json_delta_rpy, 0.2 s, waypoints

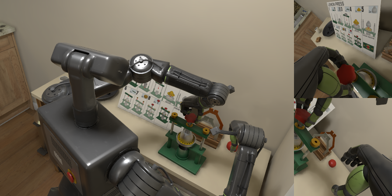R 498 -251 275, 21 5 -98, 80 56 20, 62, tips 15 8 124, 21 85 125, 4 85 125, -13 86 122, -28 88 109. L 485 -57 269, 0 0 -100, -13 -99 0, 48, tips 15 -15 125, 24 -78 125, 6 -78 125, -10 -40 65, -21 -39 58. Base. Camera -222 -473 977, 56 55 -62, 73 -68 7

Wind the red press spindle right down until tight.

{"right": {"position": {"x": 0.1, "y": 0.0, "z": 0.0}, "rotation": {"roll": -0.1, "pitch": 0.0, "yaw": 0.0}, "grip": 0.65, "thumb": {"thumb_x": 0.1, "thumb_y": -0.4, "thumb_z": -0.1}, "index": {"index_x": 0.0, "index_y": 0.2, "index_z": -0.2}, "middle": {"middle_x": 0.0, "middle_y": 0.1, "middle_z": 0.0}, "ring": {"ring_x": 0.0, "ring_y": -0.6, "ring_z": -0.1}}, "left": {"position": {"x": 0.8, "y": 0.9, "z": -0.1}, "rotation": {"roll": 0.1, "pitch": 0.1, "yaw": -5.0}, "grip": 0.33, "thumb": {"thumb_x": 1.0, "thumb_y": -18.5, "thumb_z": -3.5}, "index": {"index_x": -1.0, "index_y": 9.0, "index_z": -1.4}, "middle": {"middle_x": 0.0, "middle_y": 8.5, "middle_z": -2.0}, "ring": {"ring_x": 0.0, "ring_y": 0.0, "ring_z": -2.8}, "little": {"little_x": 1.1, "little_y": 0.0, "little_z": -2.4}}}
